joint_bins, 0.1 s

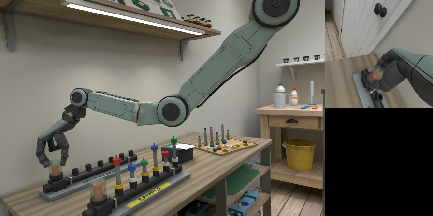R joints -9 42 64 7 -69 -10, 822 153 122, 0 0 -100, 95 32 0, 38, tips 19 25 148, 31 83 150, 8 83 150, -13 48 76. Torso joints 655. Base. Camera 102 762 378, 40 -91 -10, -92 -40 -6

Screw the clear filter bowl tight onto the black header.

123 127 130 108 126 158 52 128 128 128 128 128 128 128 127 128 128 128 128 128 128 128 128
